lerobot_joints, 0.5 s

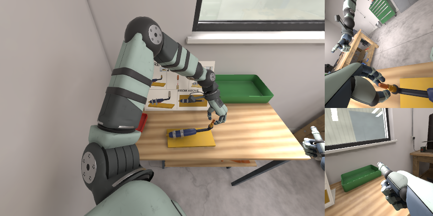R joints 112 45 52 103 -1 6 -9, 596 -63 1070, 9 86 -51, 100 -6 7, 0, tips 55 80 67, 19 34 50, 5 31 48, -10 29 45. L joints 138 27 9 98 -14 -41 -85, 499 185 1011, 1 0 -100, -12 99 0, 18, tips 13 -24 104, 20 -55 106, 5 -55 105, -8 -34 55. Torso joints 756. Base. Head 52 49. Camera 104 61 1486, 41 52 -75, 78 -62 0
{"right_j1.pos": 112.3, "right_j2.pos": 44.9, "right_j3.pos": 52.2, "right_j4.pos": 102.8, "right_j5.pos": -1.4, "right_j6.pos": 6.5, "right_j7.pos": -9.2, "right_grip.pos": 0, "right_thumb_x.pos": 54.7, "right_thumb_y.pos": 80.0, "right_thumb_z.pos": 67.4, "right_index_x.pos": 19.2, "right_index_y.pos": 33.8, "right_index_z.pos": 49.6, "right_middle_x.pos": 4.5, "right_middle_y.pos": 30.7, "right_middle_z.pos": 48.1, "right_ring_x.pos": -9.7, "right_ring_y.pos": 28.6, "right_ring_z.pos": 44.9, "left_j1.pos": 138.2, "left_j2.pos": 27.4, "left_j3.pos": 8.9, "left_j4.pos": 98.0, "left_j5.pos": -14.5, "left_j6.pos": -40.9, "left_j7.pos": -85.3, "left_grip.pos": 23, "left_thumb_x.pos": 12.8, "left_thumb_y.pos": -24.1, "left_thumb_z.pos": 104.2, "left_index_x.pos": 19.7, "left_index_y.pos": -54.8, "left_index_z.pos": 105.5, "left_middle_x.pos": 5.0, "left_middle_y.pos": -55.1, "left_middle_z.pos": 105.0, "left_ring_x.pos": -8.2, "left_ring_y.pos": -33.7, "left_ring_z.pos": 55.2, "t1.pos": 756.0, "forward.pos": 0.0, "left.pos": 0.0, "turn_left.pos": 0.0, "pan.pos": 51.6, "tilt.pos": 48.7}

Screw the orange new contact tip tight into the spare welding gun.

{"right_j1.pos": 112.2, "right_j2.pos": 44.8, "right_j3.pos": 52.2, "right_j4.pos": 102.6, "right_j5.pos": -1.3, "right_j6.pos": 6.4, "right_j7.pos": -9.2, "right_grip.pos": 0, "right_thumb_x.pos": 54.1, "right_thumb_y.pos": 80.3, "right_thumb_z.pos": 67.5, "right_index_x.pos": 19.6, "right_index_y.pos": 37.4, "right_index_z.pos": 47.2, "right_middle_x.pos": 4.4, "right_middle_y.pos": 35.5, "right_middle_z.pos": 45.0, "right_ring_x.pos": -9.9, "right_ring_y.pos": 31.0, "right_ring_z.pos": 41.5, "left_j1.pos": 149.0, "left_j2.pos": 22.8, "left_j3.pos": 12.1, "left_j4.pos": 121.8, "left_j5.pos": 8.5, "left_j6.pos": 6.1, "left_j7.pos": -31.6, "left_grip.pos": 23, "left_thumb_x.pos": 12.5, "left_thumb_y.pos": -23.2, "left_thumb_z.pos": 104.8, "left_index_x.pos": 19.6, "left_index_y.pos": -54.7, "left_index_z.pos": 105.5, "left_middle_x.pos": 5.0, "left_middle_y.pos": -54.9, "left_middle_z.pos": 104.9, "left_ring_x.pos": -8.3, "left_ring_y.pos": -33.7, "left_ring_z.pos": 55.3, "t1.pos": 756.1, "forward.pos": 0.0, "left.pos": 0.1, "turn_left.pos": 0.0, "pan.pos": 51.4, "tilt.pos": 48.7}
